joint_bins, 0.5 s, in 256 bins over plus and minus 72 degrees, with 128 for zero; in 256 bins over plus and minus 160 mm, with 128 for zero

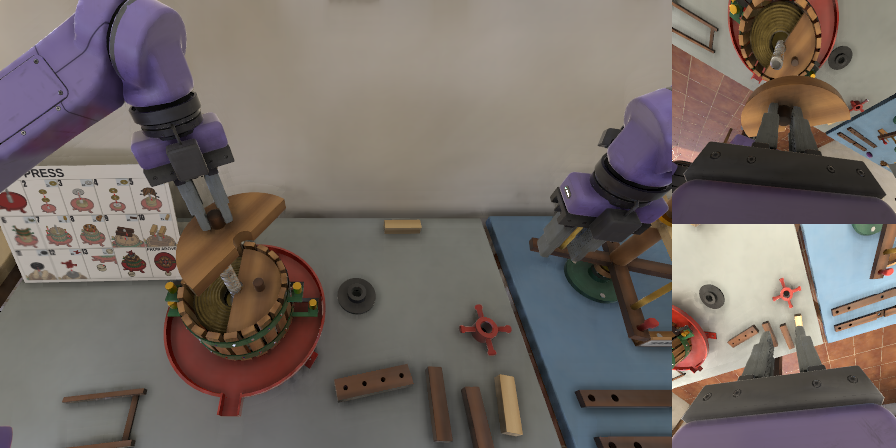R joints 137 81 61 124 61 125 8, 391 -330 362, 0 0 -100, -17 -98 0, 32. L joints 97 50 108 108 62 143 38, 403 165 421, -23 -12 -97, 45 -89 0, 19. Torso joints 796. Base. Head 0 52. Camera 126 0 755, 62 0 -79, 0 -100 0

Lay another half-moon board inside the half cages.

128 128 128 128 128 128 128 87 121 156 127 133 127 119 134 0 128 128 128 128 128 128
